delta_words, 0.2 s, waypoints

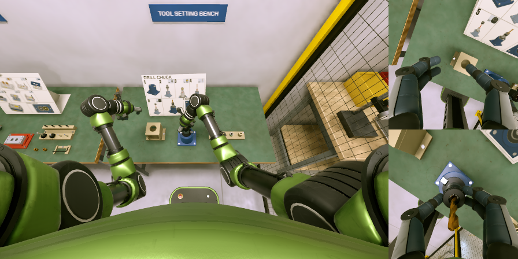R -50 785 404, -11 99 11, 72 0 70, 32, tips 0 -25 145, 12 25 147, -12 25 146. L -338 673 425, -11 94 32, 94 0 34, 47, tips 0 33 146, 12 -31 146, -12 -31 147. Base. Head 0 63. Camera 1809, 0 89 45, 100 0 0

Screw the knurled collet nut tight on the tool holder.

R right 0 cw 7 close 15t500525490i500479493m500480494 L right 0 tipaway 0 open 1t500500500i500500500m500499500 B500500500
